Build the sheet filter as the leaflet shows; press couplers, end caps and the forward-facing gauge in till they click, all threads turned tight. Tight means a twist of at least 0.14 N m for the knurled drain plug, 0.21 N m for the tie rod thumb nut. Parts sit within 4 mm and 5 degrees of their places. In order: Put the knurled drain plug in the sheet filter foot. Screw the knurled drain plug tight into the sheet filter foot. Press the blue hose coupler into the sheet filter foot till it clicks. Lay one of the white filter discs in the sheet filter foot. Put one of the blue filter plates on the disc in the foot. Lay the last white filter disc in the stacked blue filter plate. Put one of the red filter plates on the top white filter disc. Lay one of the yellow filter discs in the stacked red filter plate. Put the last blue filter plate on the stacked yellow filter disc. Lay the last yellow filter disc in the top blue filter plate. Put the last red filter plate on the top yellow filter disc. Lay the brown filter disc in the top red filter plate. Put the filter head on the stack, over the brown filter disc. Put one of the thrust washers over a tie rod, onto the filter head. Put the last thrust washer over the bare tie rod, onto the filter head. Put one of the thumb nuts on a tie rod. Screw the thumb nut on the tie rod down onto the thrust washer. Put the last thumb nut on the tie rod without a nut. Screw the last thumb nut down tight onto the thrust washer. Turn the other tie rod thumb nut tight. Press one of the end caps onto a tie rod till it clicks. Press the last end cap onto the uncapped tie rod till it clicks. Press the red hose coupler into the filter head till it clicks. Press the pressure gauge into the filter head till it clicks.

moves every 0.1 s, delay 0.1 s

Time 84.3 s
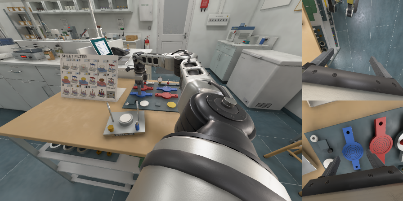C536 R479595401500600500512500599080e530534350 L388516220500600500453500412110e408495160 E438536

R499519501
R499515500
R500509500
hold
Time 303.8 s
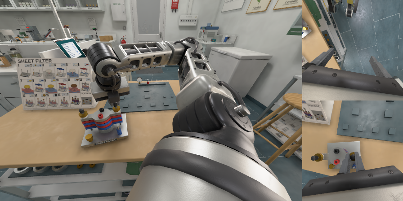C536 R458570333482590540591500542015e529523349 L388516221500600500452500412110e409494160 E438536

R500510500
hold
hold
R500507500
R500504500
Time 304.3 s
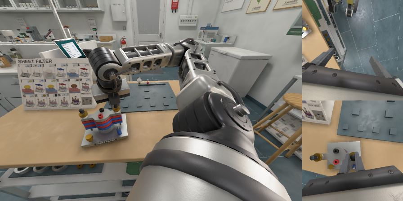C536 R457571333481589541591500542015e529524349 L388516221500600500452500412110e409494160 E438536

R500501500
R500498500
hold
R500497500
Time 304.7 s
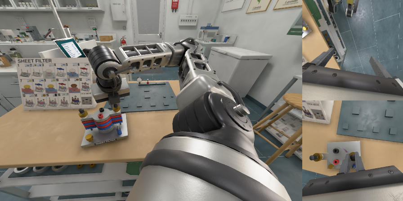C536 R458571333481590540590500543015e530524349 L388516220500600500452500412110e409494160 E438536

hold
hold
R500500500500500500500
hold
hold
